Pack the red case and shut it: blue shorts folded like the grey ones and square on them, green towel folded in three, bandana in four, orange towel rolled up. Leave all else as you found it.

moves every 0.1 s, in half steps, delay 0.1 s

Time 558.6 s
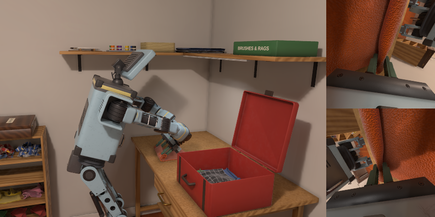C512 R499688717428566479563575518018e500618670 L489687761428566479437425481019e468609792

R506500499504500487500 L506500501504500487500
R506498501502500486508 L506498503504500487504
R506500503502500486500 L504500503504500487500
R506500503505500485504 L506500501503500484505
R506500501505500485500 L506500501503500484500
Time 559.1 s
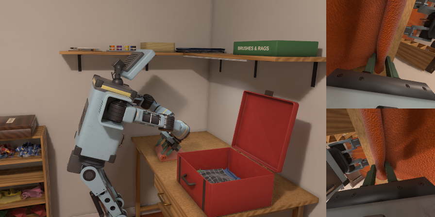C512 R500688717438576482573565521031e506613664 L491687761437576482427435479032e466604796

R504500499504500487504 L506498501504500487504
R506500501504500489500 L508498501504500489500
R510500504504500489503 L510500504502500488503
R510498504504500489500 L510500504502500488500
R510498504504500490504 L510498504504500489503
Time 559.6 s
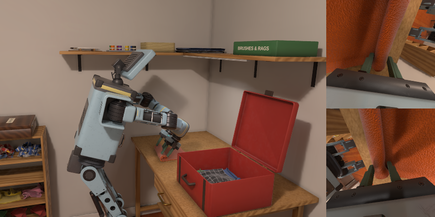C512 R502688718447583485580555524038e510609660 L493687762447583484420445477039e464601800

R510500502502500490500 L510498502504500490500
R512500502502500488503 L510500502504500490504e499484506
R510500504504500489500 L510500504502500488500e499484506
R508500503504500490500 L510498504502500488500
R506498503
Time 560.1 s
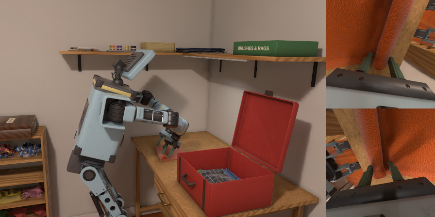C512 R505687719456589487585546525045e511605658 L496687763456589487415454475046e463597802

R502500498500500498500
hold
hold
R500498500501500494504
R500494500502500486507
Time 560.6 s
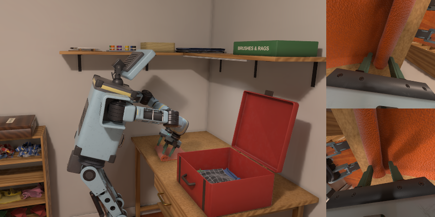C512 R505687718458590488586544525049e512604657 L496687763456589487414455475046e463597802

R500490500505500485500e512468490
R498490500504500487504
R498490500504500487500
R498490500505500485503
R500490500502500486500
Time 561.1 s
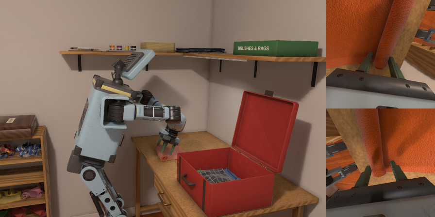C512 R505684718471595492592530527059e514596654 L496687763456589487414455475046e463597802

R498492500502500486503
R494496499505500481500
R492500499508500477503
R492500497508500477500
R492500497506500477503
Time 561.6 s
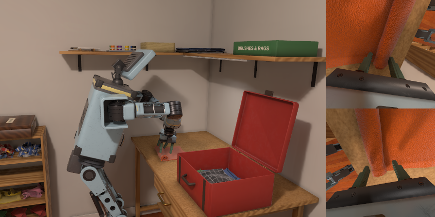C512 R503683718489599497595511528065e515589654 L496687763456589487414455475046e463597802

R492500499506500475500
R492498501508500475503
R492498499508500475500
R492500497506500475504
R492500499506500477500
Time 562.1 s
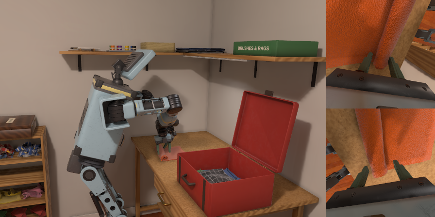C512 R501683717513599504595486528075e513581658 L496687763456589487414454475046e463597802

R492498499506500477500
R494502497506500475500e493500515
R496504497506500475500e496518510
R496506497506500475500e499530508
R496504499506500475497
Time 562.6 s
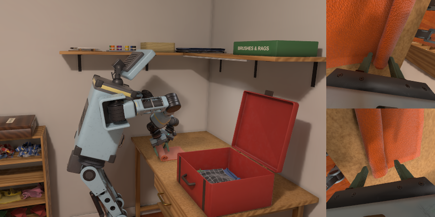C512 R499684717535593510589463526075e512583661 L496687763456589487414455475046e463597802

R496506499506500475500e496532513
R496504499506500475500e497542506
R496506499508500477500e497548504
R496504499508500477496e495544505
R496506499505500483500
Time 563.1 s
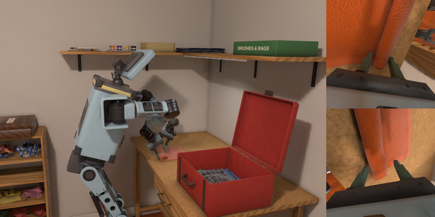C512 R498685716555582517578442523068e511593664 L496687763456589487414454475046e463598802

R500504500502500488496
R502506500501500492500
R502506500501500492496
R502506500501500492500
R500506500501500494496
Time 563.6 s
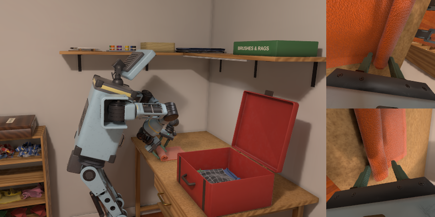C512 R498687717563576518573435522060e509596666 L496687763456589487414455475046e463597802

R500504500
R500502500502500498496
hold
R500500500500500500500
L500500500500500498503
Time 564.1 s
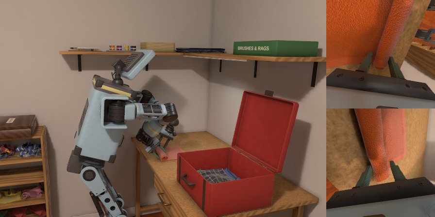C512 R498687716564575519572434521052e508597667 L496687763456589487414455475046e463597802

R502500500500500502500 L502496500503500494500
R500502500497500504500 L502492500504500490505
R500502498497500504500 L500492500504500487500
R500502500499500504497 L500492502504500487504
R502502500499500504500 L502490502504500487500
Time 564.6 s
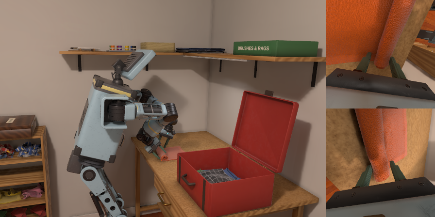C512 R498688716562577518574436522049e509597666 L496685763465593490411464474056e461594805

R502502500499500504500 L500490500502500486503
R500502500499500504500 L500490500502500486500
R500502500499500504500 L500492500504500487503
L496496499505500483500
L494498499506500479503
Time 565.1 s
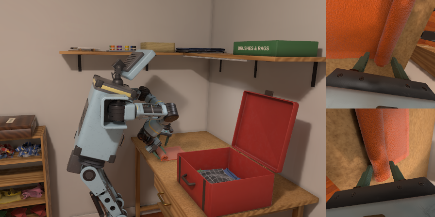C512 R498688716559579518576438522049e510597665 L496683763479598494406478473062e457590809

L492500499506500477500e484480513
L490500496508500475503e484484513
R500500500 L490500496508500475500e479500517
L490502498506500475503e472514522
L492500499506500475500e475512518
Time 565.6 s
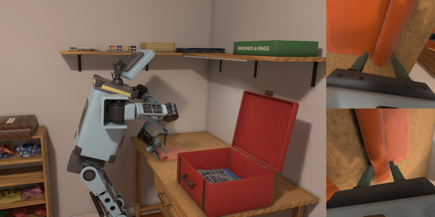C512 R498688716559579518576438522049e510597665 L494683762503600501404503472071e451589813

L490500496506500475503
L492498497506500475500
L490500496506500477500
L492502499508500477500
L496504499508500475500
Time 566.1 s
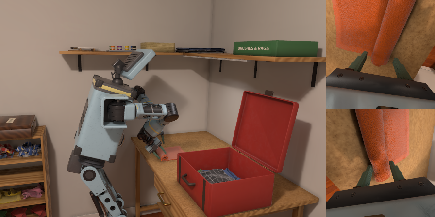C512 R498688717559579518576438522049e509596665 L491683762526596508408527473074e446592816

L498506500506500475500
L496506499506500475500
L496506499506500475500
L496504497508500477497e481542505
L496504497508500477500
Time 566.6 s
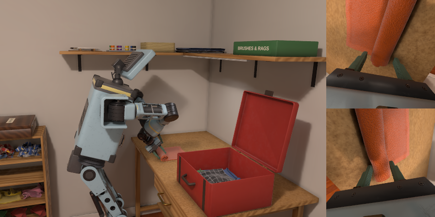C512 R498688717559579518576438522049e509596665 L490684761548587514417550476071e442601818

L496504499506500477496
L498504500505500483500
L500506500502500488496
L502508500501500492500
L502508500503500494496
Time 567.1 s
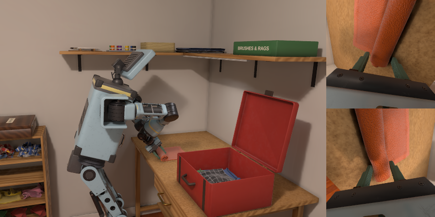C512 R498688717559579518576438522049e509596665 L490686761560578517425562478063e439607817

L500506500503500494500
L500506500501500494496
hold
hold
hold
R502502500499500504496 L502502500499500504496
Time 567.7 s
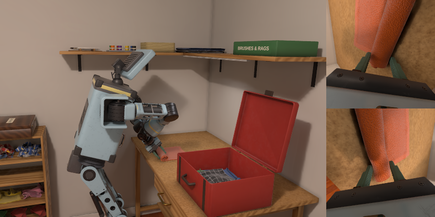C512 R498688717559579518576438522049e509596665 L490687761563576518427565479055e439609817

R504502501497500506500 L504504501499500508500
R504502501497500506500 L504504501497500508496
R504504501499500508500 L502504502496500510500
R504504501498500514500 L504502503496500513497
R504502501495500517500 L506500501495500517500
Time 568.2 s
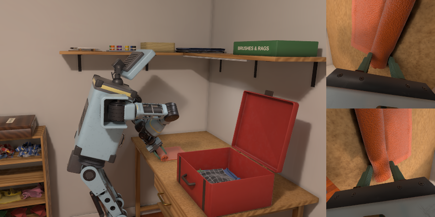C512 R499689717554583516579444523048e511595662 L491688762557581516423559477044e440606817

R504502501495500519496 L506502501495500519497
R506500503494500521500 L506502501495500519500
R506500501494500521496 L504502501495500519500e517474497
R504502501495500519500 L504500501494500521497
R504502501495500519497 L506500501494500521500
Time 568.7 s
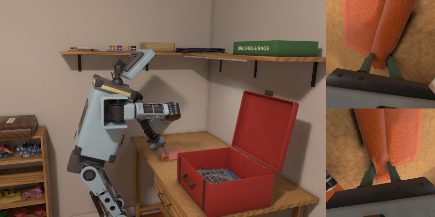C512 R500689717537592511588461526037e514593657 L492688762541590512413543474038e444600817

R506500501494500521500 L506500503495500519500
R506500503494500523500 L504502503494500521500
R504502501492500523500 L506502503494500523500
R502502500492500523500 L506502501494500525500
R502500500494500525500 L506502501494500525497
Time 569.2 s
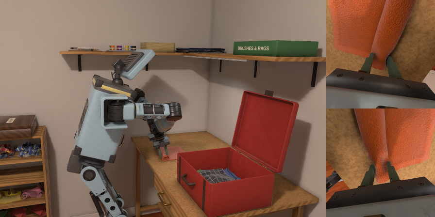C512 R502689717518598505594482528034e515594654 L493688762521598506406522472038e448595815

R504500501494500525500 L504502501492500525496
R504502501494500525500 L506500501492500525500
R504500501494500523500 L506500503494500525500
R504500501494500523500 L504500503494500525500
R504500501494500525500 L504500501494500525500
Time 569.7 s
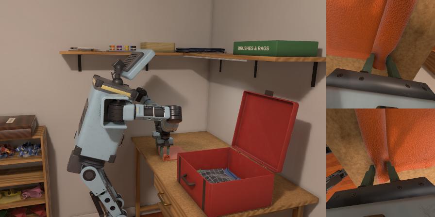C512 R503689718495600499596506528034e515598651 L495688763497600499404497472034e453594811

R504500501494500523500 L504500501494500521500
R502500500496500513500 L504500501496500513500
hold
hold
R500500500500500500500
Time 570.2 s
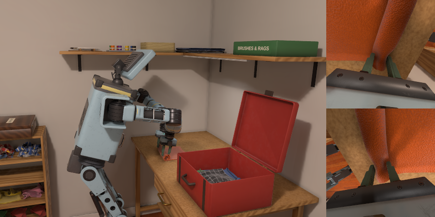C512 R503689718481598495594519528034e515601651 L495688763484599495406483472034e455595809

R500502500500500498503 L500502500500500498505e502494500
R500504500501500492500 L498504500504500490500e497490504
R498504500505500485500 L498504502505500483503
R496502499505500481500 L498502500506500479500
R496506499505500481500e501478506 L496504499506500479500
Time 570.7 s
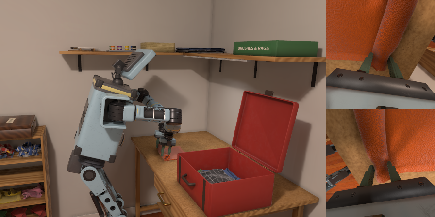C512 R503689718489599497595511528037e515599651 L495689763493600498404492472042e453594811

R498504500505500481500 L498504500505500481500
R500504500505500481503 L500504500505500483500
R500506500505500481500 L498504500505500483500
R502504500505500481500 L498504500505500481500
R502504500505500481500 L500504500505500481500
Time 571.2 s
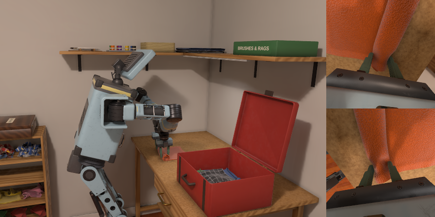C512 R502690718508600503596492528040e515594653 L495690763511599503405512472042e450595813

R502504500505500483496 L502504500505500483496
R504502501502500488500 L504502501
R504500501500500498496 L504500501
R506500501 L508500501500500500496
R506502501499500504496 L508500503
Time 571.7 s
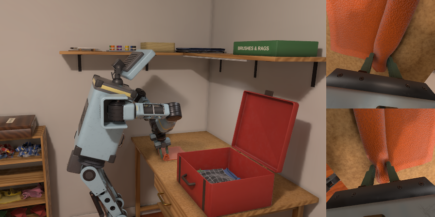C512 R503691718517598505594482527033e515593654 L495690763521598506406522472035e449596814

R504500501497500506500 L506498503499500506496
R504498501497500508496 L506498503498500512500
R506498501496500510500 L506498501496500513496e514486492
R504500501496500510496 L506498501496500513500
R504500501498500510500 L506498503496500513496
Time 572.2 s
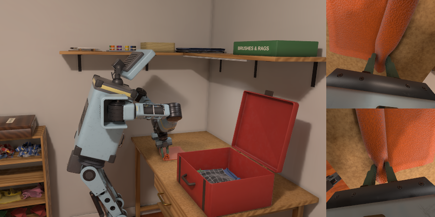C512 R504690718510599503595489528023e515594653 L496689763513599504405513472028e451593813

R504500501498500510497 L504498501496500513500
L502498500499500508496
hold
hold
hold
R500500500 L500500500
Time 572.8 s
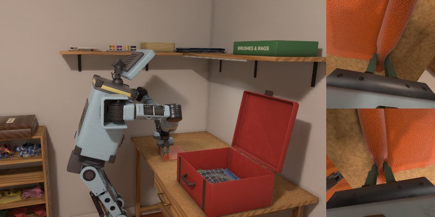C512 R504690718505600502596494528021e515595653 L497689763505600501404505472021e452593812

R500500500500500500496 L500500500500500500496
hold
R500498500 L500500502
R492494497498500500500 L492496501
R485492495 L484492497
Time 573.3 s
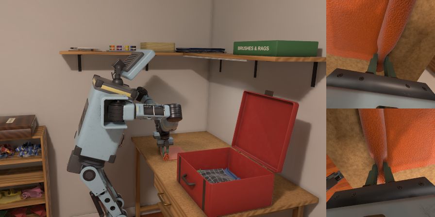C512 R504689718505600502596495528018e515594653 L496688763505600501404505472018e452593812

R481490495 L481492495
R481490495 L481492495
R479492494499500504500 L479494494499500504500
R477496494499500508500 L477496494499500508500
R475500492496500510500 L475498492496500510500
